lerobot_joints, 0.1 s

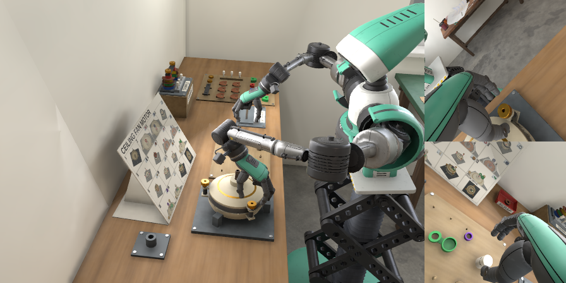R joints 95 72 -83 135 59 -77 66, 444 -193 143, 0 1 -100, 100 1 0, 55, tips 15 12 124, 23 82 125, 6 82 125, -10 40 66, -22 39 60. L joints 118 50 -116 96 119 -111 -151, 412 274 124, 0 1 -100, 97 -25 0, 52, tips 15 -13 124, 23 -80 125, 6 -80 125, -10 -41 65, -21 -39 59. Torso joints 235. Base. Camera 456 1283 926, 7 -85 -52, -99 -10 3
{"right_j1.pos": 94.8, "right_j2.pos": 72.0, "right_j3.pos": -83.3, "right_j4.pos": 135.5, "right_j5.pos": 58.8, "right_j6.pos": -76.7, "right_j7.pos": 66.2, "right_grip.pos": 58, "right_thumb_x.pos": 14.7, "right_thumb_y.pos": 11.8, "right_thumb_z.pos": 124.4, "right_index_x.pos": 23.3, "right_index_y.pos": 81.8, "right_index_z.pos": 125.5, "right_middle_x.pos": 6.4, "right_middle_y.pos": 82.2, "right_middle_z.pos": 125.3, "right_ring_x.pos": -9.9, "right_ring_y.pos": 39.8, "right_ring_z.pos": 66.1, "right_little_x.pos": -21.7, "right_little_y.pos": 39.1, "right_little_z.pos": 59.5, "left_j1.pos": 117.8, "left_j2.pos": 49.5, "left_j3.pos": -116.4, "left_j4.pos": 95.7, "left_j5.pos": 118.9, "left_j6.pos": -111.2, "left_j7.pos": -150.6, "left_grip.pos": 54, "left_thumb_x.pos": 15.4, "left_thumb_y.pos": -13.5, "left_thumb_z.pos": 124.3, "left_index_x.pos": 23.4, "left_index_y.pos": -80.0, "left_index_z.pos": 125.4, "left_middle_x.pos": 5.8, "left_middle_y.pos": -80.2, "left_middle_z.pos": 125.3, "left_ring_x.pos": -10.1, "left_ring_y.pos": -40.8, "left_ring_z.pos": 64.7, "left_little_x.pos": -21.2, "left_little_y.pos": -39.0, "left_little_z.pos": 59.2, "t1.pos": 234.7, "forward.pos": 0.0, "left.pos": 0.0, "turn_left.pos": 0.0}

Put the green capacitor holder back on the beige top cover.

{"right_j1.pos": 92.5, "right_j2.pos": 64.2, "right_j3.pos": -84.8, "right_j4.pos": 133.8, "right_j5.pos": 53.8, "right_j6.pos": -78.9, "right_j7.pos": 72.0, "right_grip.pos": 57, "right_thumb_x.pos": 14.8, "right_thumb_y.pos": 11.5, "right_thumb_z.pos": 124.4, "right_index_x.pos": 23.3, "right_index_y.pos": 82.0, "right_index_z.pos": 125.5, "right_middle_x.pos": 6.4, "right_middle_y.pos": 82.0, "right_middle_z.pos": 125.3, "right_ring_x.pos": -9.9, "right_ring_y.pos": 39.8, "right_ring_z.pos": 65.8, "right_little_x.pos": -21.6, "right_little_y.pos": 39.1, "right_little_z.pos": 59.1, "left_j1.pos": 119.2, "left_j2.pos": 52.8, "left_j3.pos": -115.6, "left_j4.pos": 89.4, "left_j5.pos": 122.0, "left_j6.pos": -114.0, "left_j7.pos": -146.5, "left_grip.pos": 54, "left_thumb_x.pos": 15.2, "left_thumb_y.pos": -13.6, "left_thumb_z.pos": 124.3, "left_index_x.pos": 23.4, "left_index_y.pos": -79.9, "left_index_z.pos": 125.4, "left_middle_x.pos": 5.7, "left_middle_y.pos": -80.7, "left_middle_z.pos": 125.2, "left_ring_x.pos": -10.1, "left_ring_y.pos": -39.8, "left_ring_z.pos": 65.7, "left_little_x.pos": -20.7, "left_little_y.pos": -39.1, "left_little_z.pos": 59.5, "t1.pos": 235.0, "forward.pos": 0.0, "left.pos": -0.1, "turn_left.pos": 0.0}
